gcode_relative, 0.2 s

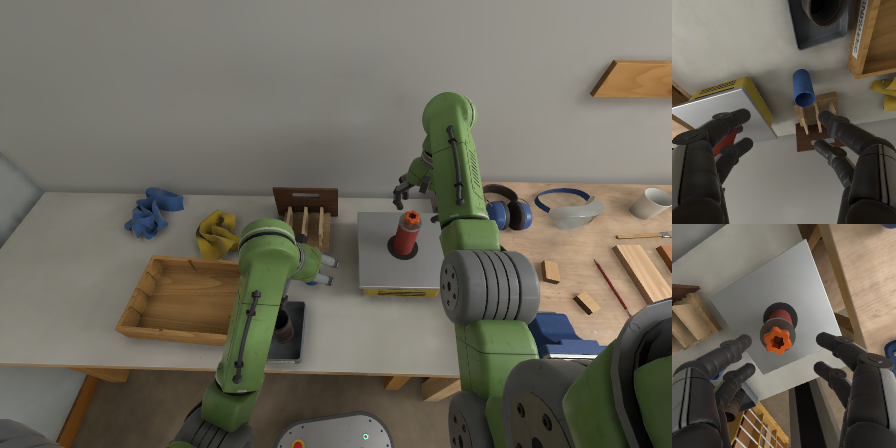R 561 -273 189, 2 -1 -100, -57 -82 0, 68, tips 18 -42 146, 18 43 147, -18 42 146, -18 -42 146. L 447 5 167, 39 -21 -90, 46 89 0, 72, tips 19 44 146, 18 -44 146, -18 -44 146, -18 44 146. Base. Camera 108 -10 768, 59 -8 -80, -13 -99 0

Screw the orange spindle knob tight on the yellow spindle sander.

T1 G91 G1 X-19.8 Y-20.8 Z5.6 A-2.6 B-3.0 C4.8 S68.3
T2 G91 G1 X0.1 Y0.3 Z0.0 A0.0 B0.0 C0.0 S72.1
